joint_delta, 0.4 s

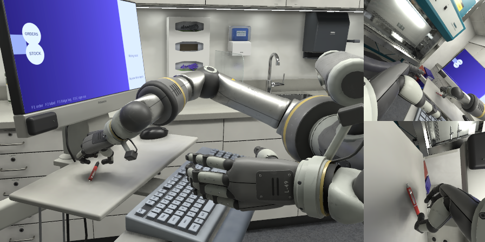R joints -37 146 62 89 -121 81 -130, 774 -254 1051, 1 -58 -81, 100 -7 7, 16, tips 14 19 91, 15 58 92, 5 37 57, -8 34 49, -18 33 45. L joints 60 55 9 124 96 -60 83, 580 207 1220, 7 -99 -10, -100 -8 5, 81, tips 13 10 103, 18 -89 104, 3 -89 105, -11 -90 102, -24 -88 86. Torso joints 154. Camera 733 631 1382, -20 -95 -24, -98 21 0

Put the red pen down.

R550439550641475505619524t499483510i499517506m500500505r500499505l500500503 L502501501500501500501500 T499
